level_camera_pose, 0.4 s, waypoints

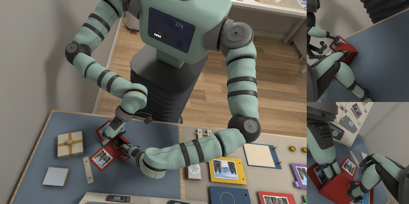R -64 663 296, -5 100 -5, -71 -7 -70, 33, tips 13 8 92, 13 71 93, 5 36 62. L 28 724 246, 7 100 -6, 70 -9 -70, 81, tips 13 31 89, 17 -109 90, 4 -111 90. Base. Camera 1528, 10 80 59, 99 -13 0
R484666324495600495429493430033t500500500i500500500m500500500 L507681311507600494570491430081t500500500i500500500m500500500 B500500500

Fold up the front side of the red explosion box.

R481662322497600498439497421033 L507681311507600493570490429081i501499500m500503502
